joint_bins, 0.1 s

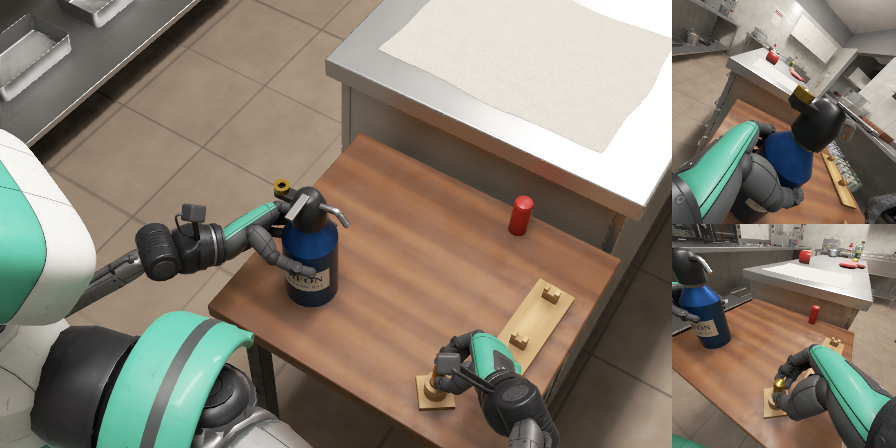R joints 77 119 -102 119 138 -26 -29, 331 -410 69, 3 51 -86, 100 -6 1, 10, tips 15 34 124, 24 61 126, 6 59 125, -10 40 62, -21 40 56. L joints 18 6 -45 104 20 -31 71, 448 -191 100, -1 -95 -31, -100 1 0, 68, tips 16 -7 124, 21 -88 125, 4 -90 125, -12 -91 121, -27 -90 109. Torso joints 229. Camera -235 -449 1135, 57 19 -80, 31 -95 0

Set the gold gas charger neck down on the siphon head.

125 133 140 132 126 121 137 0 128 128 128 128 128 128 128 129 128 128 128 127 128 128 127 128 128 128 128 128 128 128 141 128 128 128 128 128 128 128 128 128 128 128 128 128 128 128 128
